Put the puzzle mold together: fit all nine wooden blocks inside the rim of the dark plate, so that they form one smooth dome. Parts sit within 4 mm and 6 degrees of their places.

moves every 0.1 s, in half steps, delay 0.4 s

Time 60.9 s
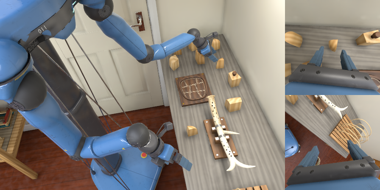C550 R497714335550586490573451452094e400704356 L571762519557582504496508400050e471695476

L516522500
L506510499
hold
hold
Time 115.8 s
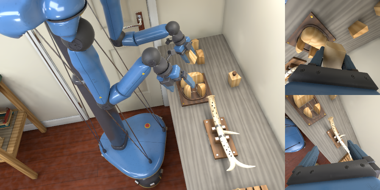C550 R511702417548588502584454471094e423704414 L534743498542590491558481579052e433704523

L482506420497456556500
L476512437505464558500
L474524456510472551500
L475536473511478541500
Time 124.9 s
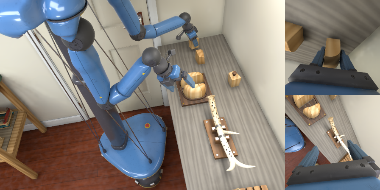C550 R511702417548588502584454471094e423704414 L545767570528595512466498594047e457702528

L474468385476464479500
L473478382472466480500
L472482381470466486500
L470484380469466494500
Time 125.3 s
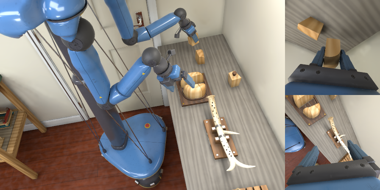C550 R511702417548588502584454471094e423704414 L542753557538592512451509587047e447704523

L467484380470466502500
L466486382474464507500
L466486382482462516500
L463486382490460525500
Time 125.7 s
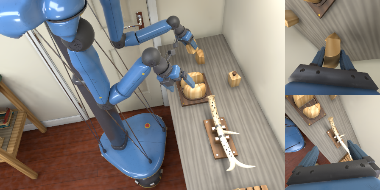C550 R511702417548588502584454471094e423704414 L536748531547588506432531567047e431703519

L462492386501458531500
L462498391511458537500
L465508406521462537500
L470522428525468533500
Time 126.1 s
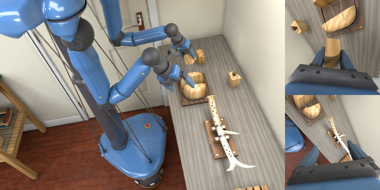C550 R511702417548588502584454471094e423704414 L529744505538592504414534539047e429703523

L479530453520476523500
L489530479510488513500
L494520495503496505500
L497508500
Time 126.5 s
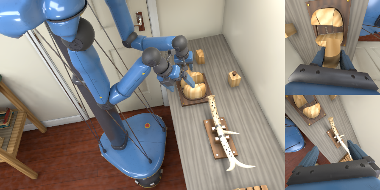C550 R511702417548588502584454471094e423704414 L520746482507597525401504511047e452703513

hold
hold
hold
hold
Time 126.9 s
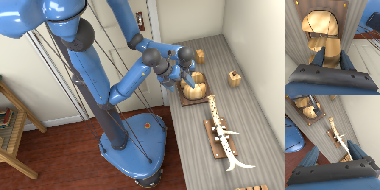C550 R511702417548588502584454471094e423704414 L518751479499595530400498505047e456702510

L506512499
L508524499
L504536501
L500544500
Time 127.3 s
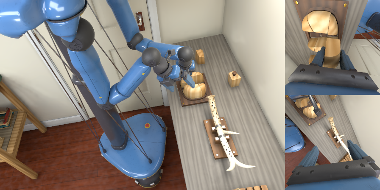C550 R511702417548588502584454471094e423704414 L518751479499595530400498505047e456702510

L497554500500498500500
L496558499
L496552499500498500500
L498538499
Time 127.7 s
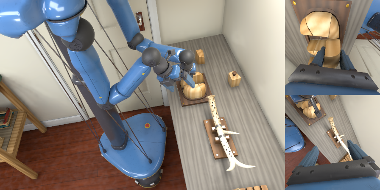C550 R511702417548588502584454471094e423704414 L520759479499595530400497505047e456702510

L500526500
L500516500
L500508500
hold
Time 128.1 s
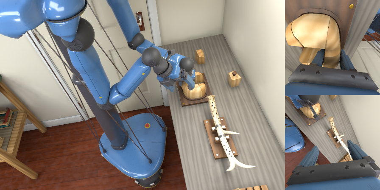C550 R511702417548588502584454471094e423704414 L519769479498595531400497503047e457702509

hold
L500500500500500500525
hold
hold
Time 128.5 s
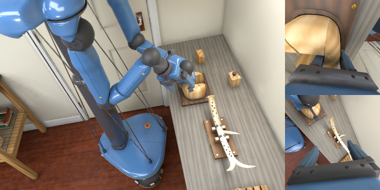C550 R511702417548588502584454471094e423704414 L519772479498595530400497503047e457702509

hold
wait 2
L500496500
L500488497
L499474492
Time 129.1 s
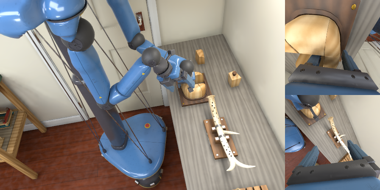C550 R511702417548588502584454471094e423704414 L519772479498595530400497503070e457702509

L500454484
L502436478498500499500
L504428482494500495500
L507430491486500489500
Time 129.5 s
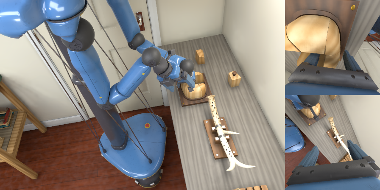C550 R511702417548588502584454471094e423704414 L519770478498595530400497503072e457702509

L517444511477500477500
L528462535469498468500
L538478561464498459500
L546488580464498456500
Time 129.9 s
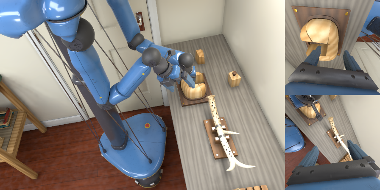C550 R511702417548588502584454471094e423704414 L520755474503597525400502504072e455702510

L550494595471496459500
L551496604482494468500
L547500608492492481500
L546504610498490493500
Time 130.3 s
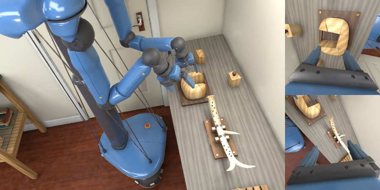C550 R511702417548588502584454471094e423704414 L527749484527596503404527499072e444704519

L544506612499490507500
L540508613499492520500
L536512610496492535500
L530520600492494545500
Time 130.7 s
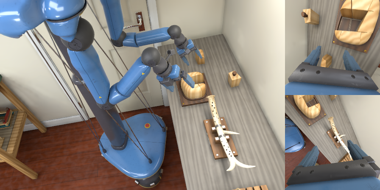C550 R511702417548587502584454471094e423704414 L537748507545589493411544491072e432703522

L523532577490496545500
L516542551489498537500
L507538523494498521500
L501526506498498509500
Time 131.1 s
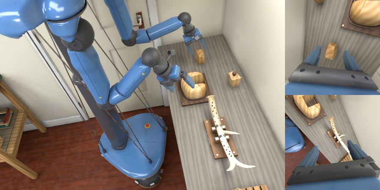C550 R511702417548587502584454471094e423704414 L545750531528596493405527484072e447704521

L498514499
L498502499500500500500
hold
hold
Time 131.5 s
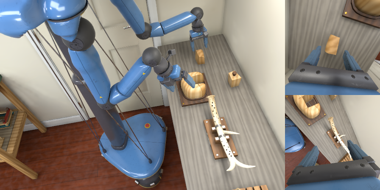C550 R511702417548588502584454471094e423704414 L548759540505599486402502481072e468700528

hold
hold
L504518498500500500493
L509540495
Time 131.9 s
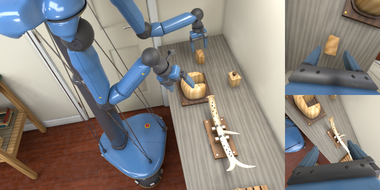C550 R511702417548588502584454471094e423704414 L548760540505599486402502481072e468700528

L511560493
L507570491
L503560492
L502538494
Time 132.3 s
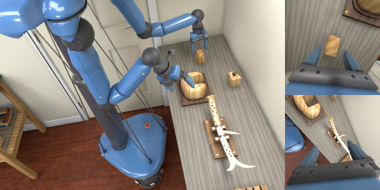C550 R511702417548588502584454471094e423704414 L549763540505599486402502481072e468700528

L500518497
hold
hold
hold
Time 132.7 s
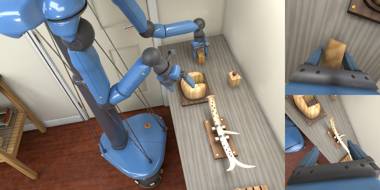C550 R511702417548588502584454471094e423704414 L551777538505599486402502481065e472698528

L500500500500500500493
hold
hold
hold
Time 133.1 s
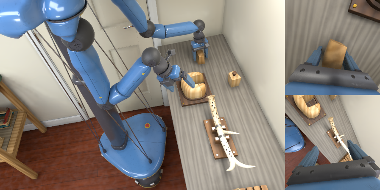C550 R511702417548588502584454471094e423704414 L550777538505599486402502481065e472698528

L500498500500500500493
hold
L500498500500500500493
hold
hold
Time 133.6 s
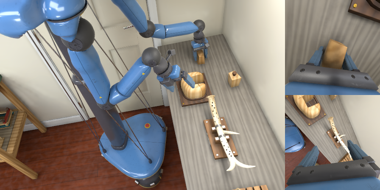C550 R511702417548588502584454471094e423704414 L550778538505599486402502481058e472698528

L500486500
L500468497501500498500
L501444488506498487500
L503428474508498471500
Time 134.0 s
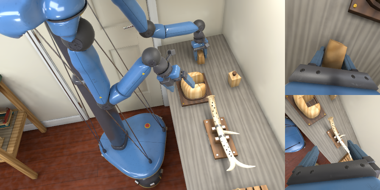C550 R511702417548588502584454471094e423704414 L550777538505599486402502481052e472698528

L499428443512496456500
L497434413511494447500
L493442393506496454500
L488448383498500468500
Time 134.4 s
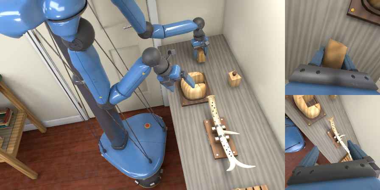C550 R511702417548588502584454471094e423704414 L551769536513599489402510481052e463701525

L483454380492502491500
L480460380487502513500
L478466383488502534500
L472476391490504551500
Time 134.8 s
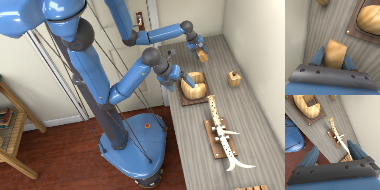C550 R511702417548588502584454471094e423704414 L550755516545589496412543479052e442704520

L474496413493504551500
L480518441495504542500
L486528469497502526500
L493528489500500513500
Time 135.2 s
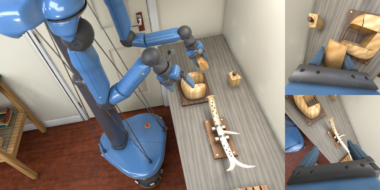C550 R511702417548588502584454471094e423704414 L546747494537592490409534477052e447704519

L498518499
L500504500
hold
hold
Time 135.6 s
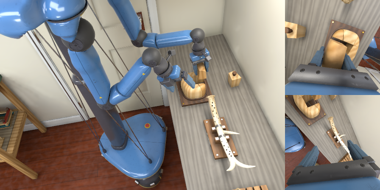C550 R511702417548588502584454471094e423704414 L541750480507599486402504479052e462702514

L503510500
L503524500497502500500
L503536500
L500544500
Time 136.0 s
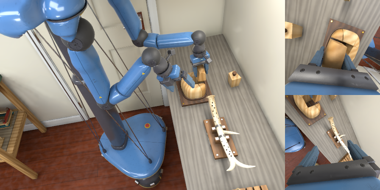C550 R511702417548588502584454471094e423704414 L541752480506599486402502479052e463701513

L499554502
L499558502
L500550500
L500536500
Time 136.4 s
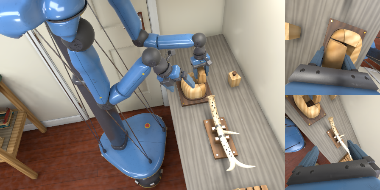C550 R511702417548588502584454471094e423704414 L542757479505599485402502479052e463701513

L497524500
L497516500
L500508500
hold
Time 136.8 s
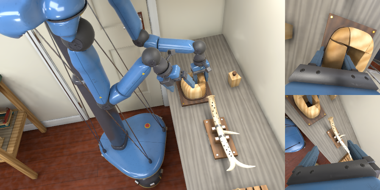C550 R511702417548588502584454471094e423704414 L542771479505599485402502479052e464701513

hold
hold
L500500500500500500513
hold
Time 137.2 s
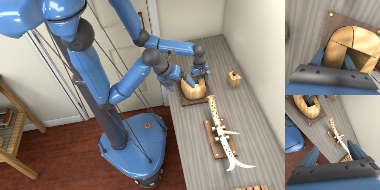C550 R511702417548588502584454471094e423704414 L542774479505599485402502480052e464701513

hold
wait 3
L499494502
L498482503
L498460506
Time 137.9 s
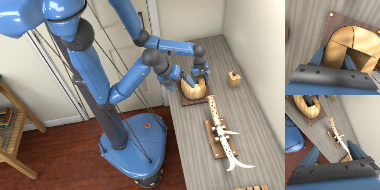C550 R511702417548588502584454471094e423704414 L542774479505599485402502480062e464701513

L497438510
L500432510500498497500
L507440508499492492500
L524452509495480481500
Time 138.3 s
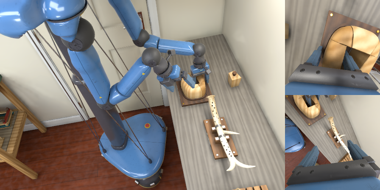C550 R511702417548588502584454471094e423704414 L541771480505599485402502480065e463701514

L549464508491468470500
L574468510485456468500
L597466513476444469500
L610466513467438477500
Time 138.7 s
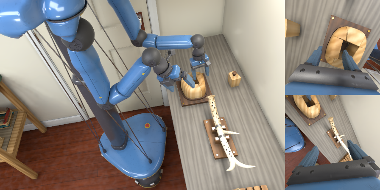C550 R511702417548588502584454471094e423704414 L542758482509598485403505477065e460702515

L611470511459440491500
L600484505460452499500
L582510496470468502500
L557526489480482502500
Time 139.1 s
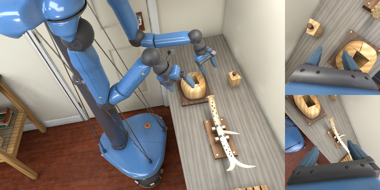C550 R511702417548588502584454471094e423704414 L560749485540590480423521440065e461702516

L531526489490492503500
L513518493497498500500
hold
L498502499
